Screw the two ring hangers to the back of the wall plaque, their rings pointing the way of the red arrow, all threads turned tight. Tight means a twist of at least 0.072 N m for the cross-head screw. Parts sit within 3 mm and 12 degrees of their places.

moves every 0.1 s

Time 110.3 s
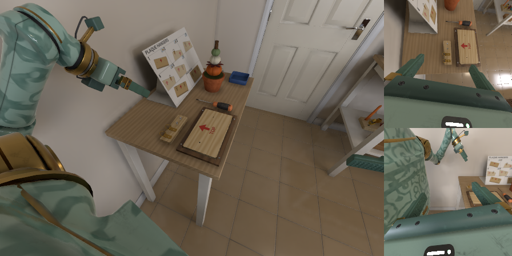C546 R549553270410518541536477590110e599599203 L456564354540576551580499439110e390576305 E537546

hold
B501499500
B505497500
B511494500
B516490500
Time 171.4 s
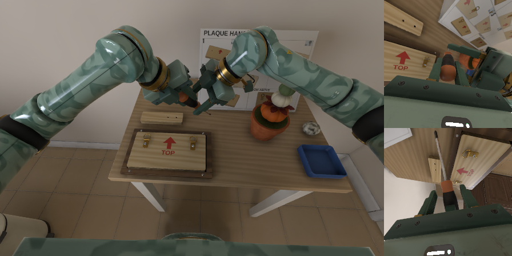C553 R499589341441580507524526406056e591562299 L498584337550580532584445506028e408572299 E501554

R514481497
R521471496
R526468489 L499498500500498500500
R528474476 L497498499499494500500
R528483465 L493497499498487501500
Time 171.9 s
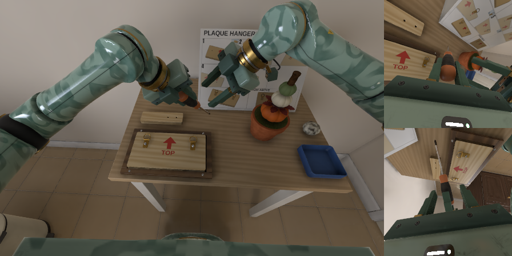C553 R511576335441580508524526406056e602556295 L497584337549581533583445510028e408571299 E501554

R525492458e532495476 L488495498496479502500
R522498455 L484493498494472503500
R521499453 L480492497493466504500
R519500457 L480493496493464504500
R517500464 L480493495492464503500
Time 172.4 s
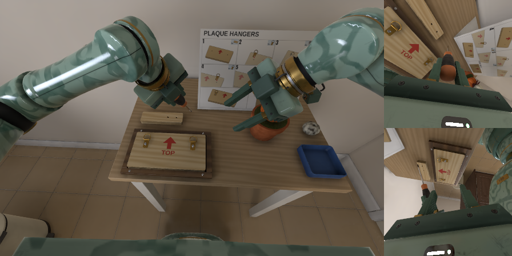C553 R523574313441580508523527407056e618555281 L488581336523587544568453557028e408558304 E501554

R513500473 L480493495492464502500
R508500482 L479493495492463501500
R503500490 L480494494491463499500
R501500495 L480495493491463498500
L481496492492463497500e500470499
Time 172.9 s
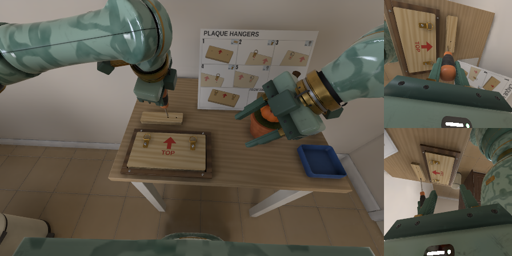C553 R527574304441580508524526407056e623554275 L477578333494593535516466593028e409536307 E501554

L482496492492464496500e497475497
L482496492492464495500e494478495
L483497493493464495500e492481494
L484498493495464494500e491484493
L484498493495464493500e487486491
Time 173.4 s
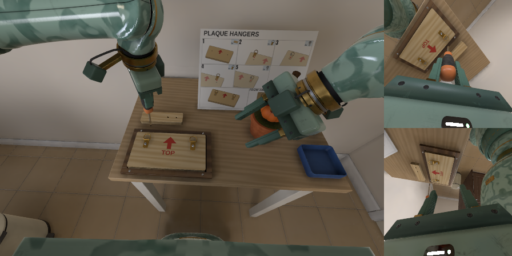C553 R527574304441580507524526407056e623554275 L468577329485598515451480585028e405526304 E501554

R500499500 L484498493496463492500e484491490
L485500493497464492500
L486500493498466492500
L488499494498469493500
L490499496498473494500
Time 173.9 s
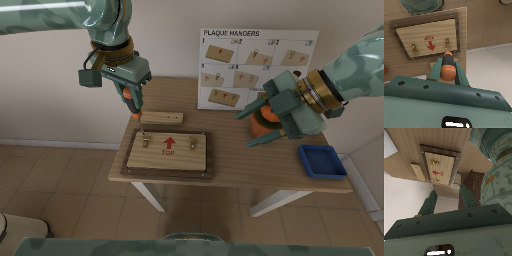C553 R527574304441580507524526407056e623554275 L460577326494600502408494538028e396522298 E501554

L491500497499478495500
L493500498499485496500
L496500498499490498500
L498499498500495499500
L500499499
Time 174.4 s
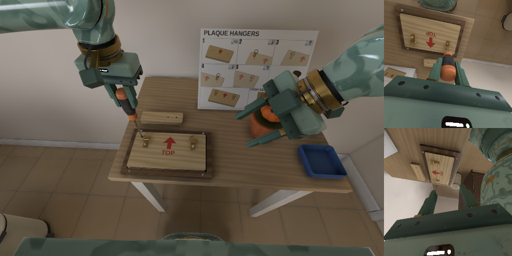C553 R527574304441580507524526407056e623554275 L457577325500600500401500512028e391521295 E501554

hold
L500499500500500500500
hold
hold
hold
L500500499
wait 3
L500504499
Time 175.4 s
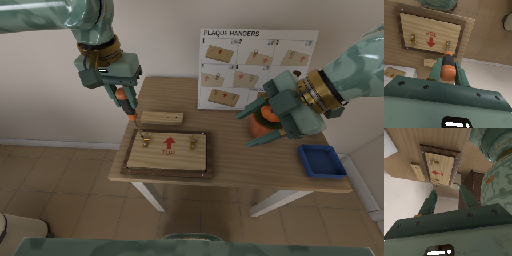C553 R527574304441580507524526407056e623554275 L457577325500600500401500512028e391521295 E501554

L500509498
L501514497
L501515497
L501513497
L500508498
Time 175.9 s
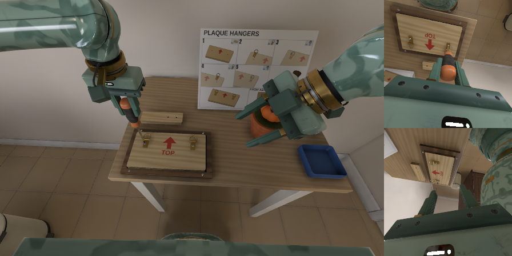C553 R527574304441580507524526407056e623554275 L458584323500600500401500512028e391525295 E501554

L500505499
L500504500
L500504500
L500505500
hold
hold
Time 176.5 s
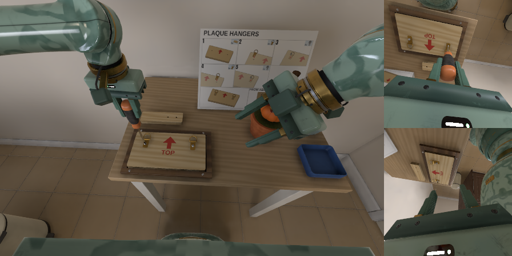C553 R527574304441580507524526407056e623554275 L458585324500600500401500512028e391526296 E501554

L499505500
hold
hold
L500505500500515500500
L500505500500531500500
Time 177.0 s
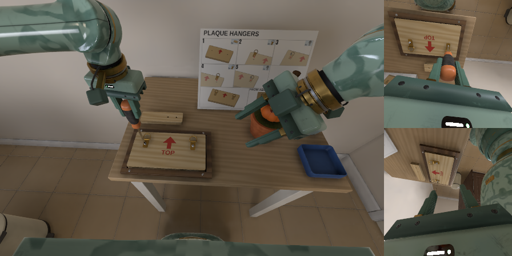C553 R527574304441580507524526407056e623554275 L458585324500600500403500526028e391527296 E501554

L500505500500544500500
L500505499500553500500e500520502
L501505499500557500500e500522502
L501505498500559500500e501523502
L502505499499559500500
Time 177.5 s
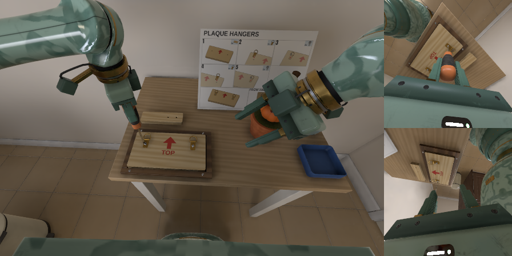C553 R527574304441580507524526407056e623554275 L458585323498600501469499595028e391535297 E501554

L500505498499558499500
L501505498498558499500
L501505498498559499500
L500505497498559499500
L500505497498558499500e502525499
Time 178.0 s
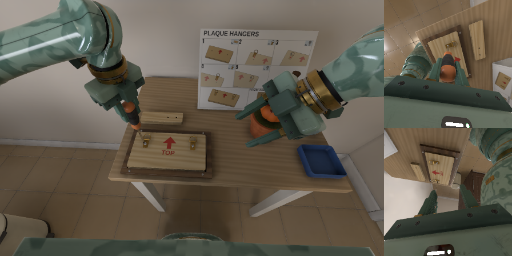C553 R527574304441580507524526407056e622554275 L458585323499600502568499573028e391543297 E501554

L500505497498559500500e503526499
L500505497498559500500e504524499
L499505497498559500500
L499505499497558500500e502515499
L499505499497559500500e500507499
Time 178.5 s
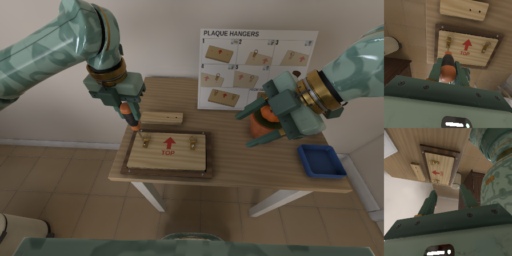C553 R527574304441580507524526407056e623554275 L457586323500600501597500474028e393553297 E501554

L499502499499558501500e499500499
L500502499499557501500e499500499
L500502499499558501500e500501500
L499502499499558500500e499502499
L499502500498557500500
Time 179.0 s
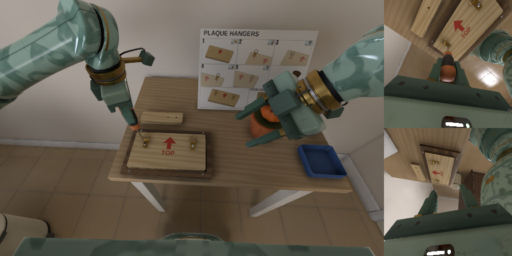C553 R527574304441580507524526407056e623554275 L457586323500600501525501403028e392552297 E501554

L500502500498550500500
L502502498499539501500
L501502499499522500500
L500502499
L500502500498502499500
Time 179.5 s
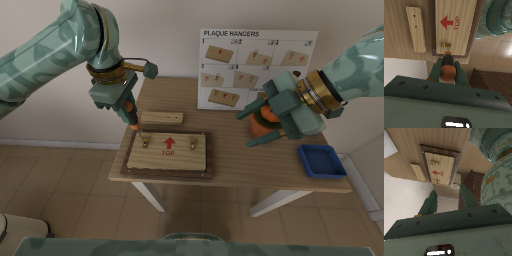C553 R527574304441580507524526407056e623554275 L457586324500600501479501402028e394556297 E501554

hold
hold
hold
L500498499
L499494500499497499500
L499494499500485499500
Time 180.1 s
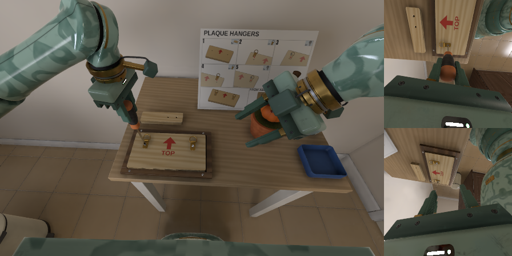C553 R527574304441580507524526406056e623554275 L457585324500600500479500402028e394555297 E501554

L499496500500471500500
L499498499500457500500
L498499499500447499500
L499499498501444499500
L501499497501444500500
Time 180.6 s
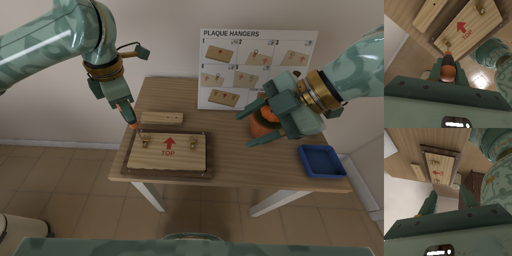C553 R527574304441580507524526407056e623554275 L456585323500600500557500418028e391546296 E501554

L501499498500443500500
L500499499500442499500
L500499499500442499500
L500499498500442499500
L502499498500442500500e498487499
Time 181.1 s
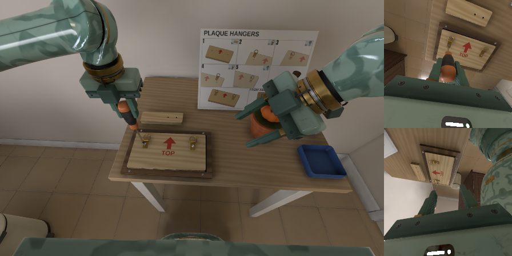C553 R527574304441580507524526407056e623554275 L457585323500600500599500510028e389537296 E501554

L502499499500443500500
L502499499500442500500
L501499500500443499500
L501499500500443499500
L502499500500443500500
